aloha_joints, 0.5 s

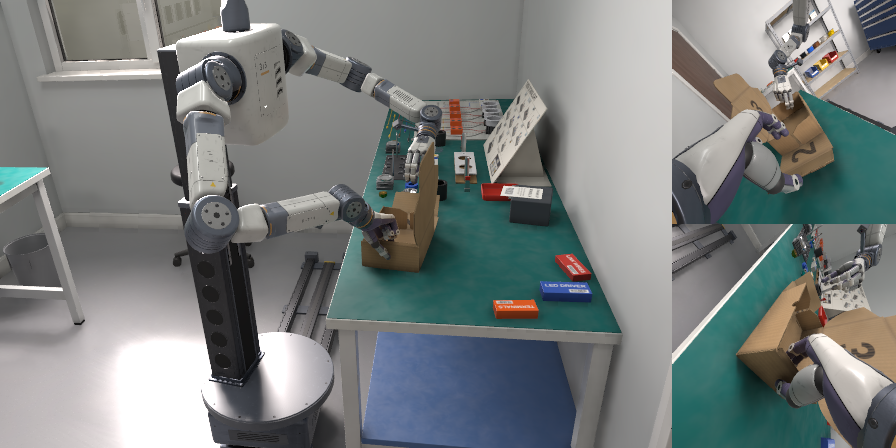R joints 24 46 -55 110 53 -42 -51, 458 -113 45, 43 0 -90, 1 100 0, 11, tips 13 36 122, 22 63 124, 6 62 124, -10 43 56, -22 42 51. L joints 43 61 -66 86 137 -61 -96, 455 232 113, -4 -41 -91, -1 91 -41, 65, tips 15 -6 124, 24 -83 125, 6 -88 125, -10 -40 66, -22 -39 60. Torso joints 790. Base. Camera 769 -1355 764, -30 84 -44, 95 31 -6
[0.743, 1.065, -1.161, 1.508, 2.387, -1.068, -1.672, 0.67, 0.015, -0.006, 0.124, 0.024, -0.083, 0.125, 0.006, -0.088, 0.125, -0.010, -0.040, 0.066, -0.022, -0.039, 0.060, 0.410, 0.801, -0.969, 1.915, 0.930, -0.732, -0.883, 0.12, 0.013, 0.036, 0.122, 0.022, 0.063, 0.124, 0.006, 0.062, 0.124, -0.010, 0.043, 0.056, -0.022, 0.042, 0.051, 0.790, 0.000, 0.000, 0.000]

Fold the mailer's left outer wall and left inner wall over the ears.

[0.741, 1.066, -1.191, 1.399, 2.417, -1.110, -1.790, 0.40, 0.015, -0.020, 0.124, 0.024, -0.073, 0.125, 0.006, -0.073, 0.125, -0.010, -0.040, 0.067, -0.021, -0.039, 0.060, 0.408, 0.795, -0.975, 1.902, 0.934, -0.728, -0.889, 0.00, 0.023, 0.063, 0.110, 0.021, 0.048, 0.118, 0.005, 0.045, 0.115, -0.010, 0.043, 0.056, -0.021, 0.041, 0.052, 0.789, 0.000, 0.000, 0.000]
